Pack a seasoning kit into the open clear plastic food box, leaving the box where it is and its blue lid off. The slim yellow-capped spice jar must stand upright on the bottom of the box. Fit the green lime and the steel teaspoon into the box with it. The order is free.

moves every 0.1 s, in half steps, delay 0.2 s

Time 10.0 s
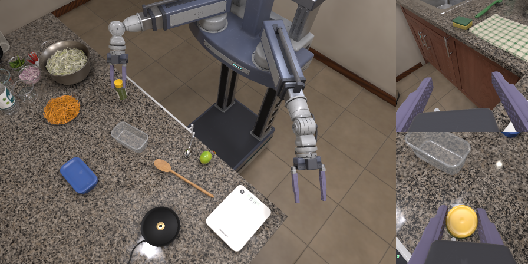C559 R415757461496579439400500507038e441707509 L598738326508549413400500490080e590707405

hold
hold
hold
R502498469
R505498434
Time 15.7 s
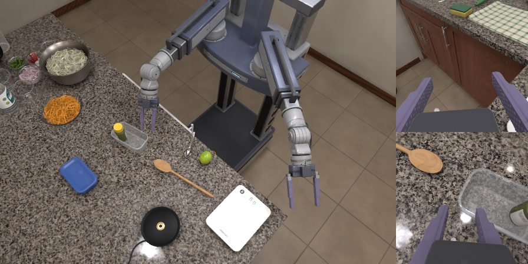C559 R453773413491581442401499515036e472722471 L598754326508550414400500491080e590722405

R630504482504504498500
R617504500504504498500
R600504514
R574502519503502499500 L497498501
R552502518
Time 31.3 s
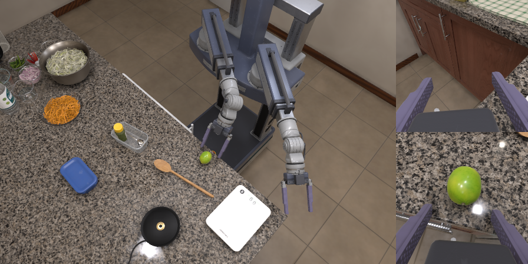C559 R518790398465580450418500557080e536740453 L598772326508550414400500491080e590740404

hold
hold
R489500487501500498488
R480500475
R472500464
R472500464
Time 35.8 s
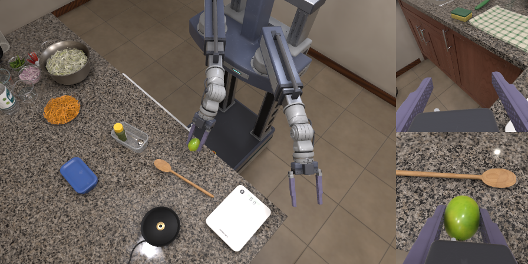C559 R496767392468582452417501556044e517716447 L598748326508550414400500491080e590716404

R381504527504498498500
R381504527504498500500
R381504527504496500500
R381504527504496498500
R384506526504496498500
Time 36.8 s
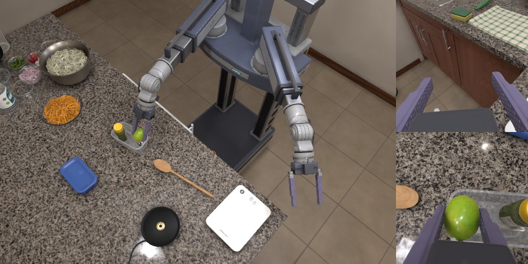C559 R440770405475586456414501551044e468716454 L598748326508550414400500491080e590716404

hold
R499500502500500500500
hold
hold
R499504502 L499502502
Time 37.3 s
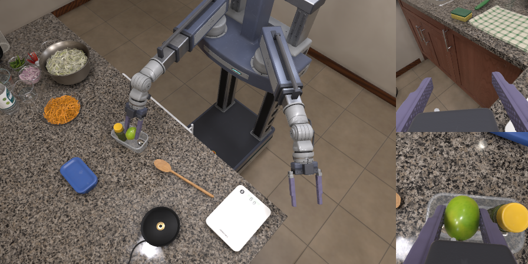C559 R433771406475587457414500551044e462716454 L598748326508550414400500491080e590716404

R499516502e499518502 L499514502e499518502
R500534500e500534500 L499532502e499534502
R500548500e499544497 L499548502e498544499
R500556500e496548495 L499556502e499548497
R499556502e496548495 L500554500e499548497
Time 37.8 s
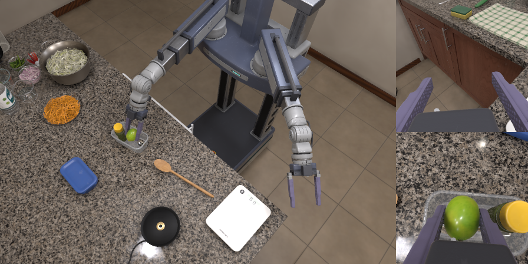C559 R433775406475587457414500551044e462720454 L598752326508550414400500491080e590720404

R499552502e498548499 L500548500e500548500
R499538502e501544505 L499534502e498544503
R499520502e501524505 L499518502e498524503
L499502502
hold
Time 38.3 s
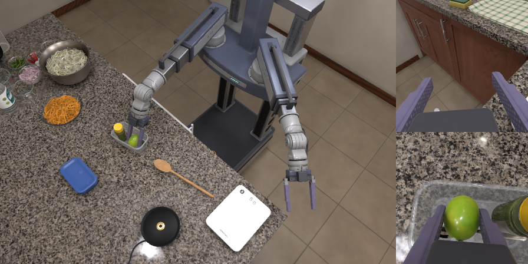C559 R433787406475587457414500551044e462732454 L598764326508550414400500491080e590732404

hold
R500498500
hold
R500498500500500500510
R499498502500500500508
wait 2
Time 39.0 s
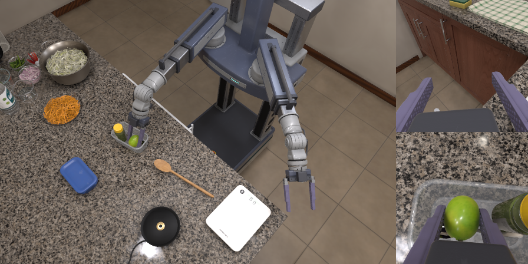C559 R433787406475587457414500551044e463733454 L598764326508550414400500491080e590733405

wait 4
R500496500 L500494500
R500486500e500488500 L500484500e500488500
R500470500e500472500 L499470502e500472500
R499456502e499460502 L499454502e499460502
R499444502e501452505 L499442502e498452503
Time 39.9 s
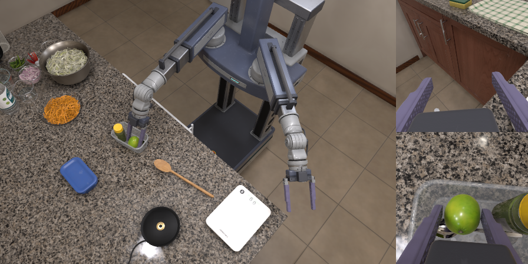C559 R433786406475587457414500551052e462732454 L598763326508550414400500491080e590732404

R499438502e502452508 L499436502e499452506
R500438500e503452506 L499438502e498452503
R500440500e502452504 L499442502e499452502
R498442499e501452503 L500442500e500452500
R499442502e499452502 L500444500e500452500
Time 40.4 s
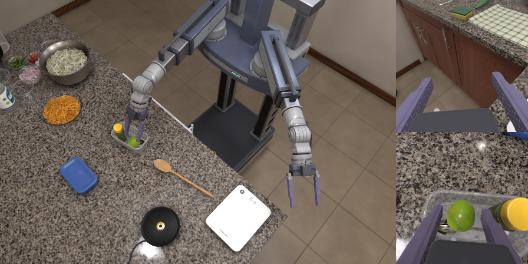C559 R433774406474586456414500551052e463720455 L598751326508549413400500491080e590720405

R499442502e501452503 L500444500e500452500
R499442502e499452502 L499444502e498452499
R499444502e498452499 L499446502e497452501
R499452502e496452495 L499454502e499452497
R500464500e495462493 L500466500e500462496
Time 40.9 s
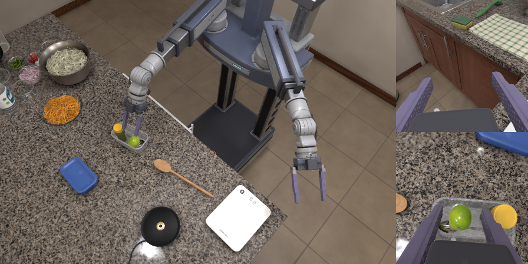C559 R433762406474586455414500551052e463708455 L598738326508549413400500491080e590708405

R498482499 L500482500
hold
hold
hold
hold
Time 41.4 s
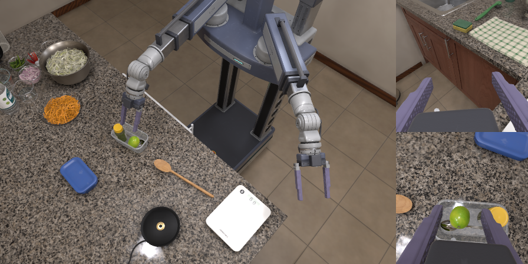C559 R433755406475587457414500551052e462700454 L598732326508550414400500491080e590700405

hold
hold
hold
hold
hold
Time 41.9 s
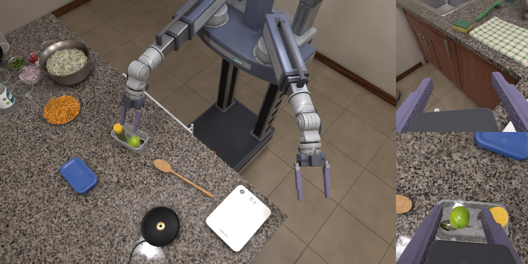C559 R433755406475587457414500551052e462700454 L598732326508550414400500491080e590700405

hold
hold
hold
hold
hold
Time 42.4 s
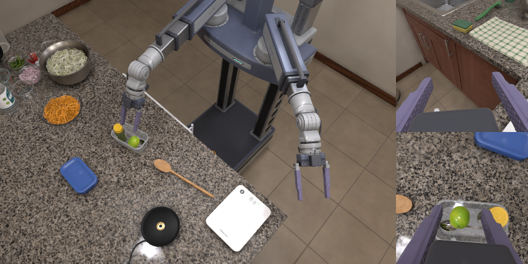C559 R433755406475587457414500551052e462700454 L598732326508550414400500491080e590700405

done
